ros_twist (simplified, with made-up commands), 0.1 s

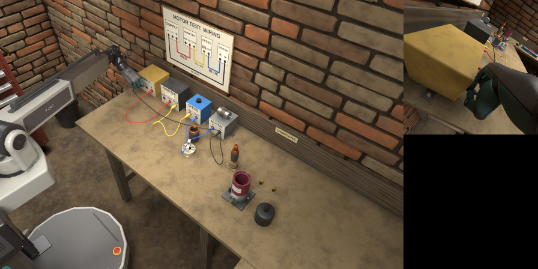R 773 219 882, 19 0 -98, 2 -100 0, 0, tips 17 38 104, 19 56 103, 7 32 70, -8 30 64, -17 31 57. Base. Camera 17 -958 1957, 50 46 -74, 68 -73 1

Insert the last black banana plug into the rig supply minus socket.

twist: {linear: {x: 0.022, y: 0.001, z: 0.002}, angular: {x: 0.00, y: 0.00, z: 0.00}}
gripper: {position: 0.000}
thumb: {thumb_x: 0.000, thumb_y: 0.000, thumb_z: 0.000}
index: {index_x: 0.000, index_y: 0.000, index_z: 0.000}
middle: {middle_x: 0.000, middle_y: 0.000, middle_z: 0.000}
ring: {ring_x: 0.000, ring_y: 0.000, ring_z: 0.000}
little: {little_x: 0.000, little_y: 0.000, little_z: 0.000}
cmd_vel: {linear: {x: 0.000, y: 0.000}, angular: {z: 0.00}}
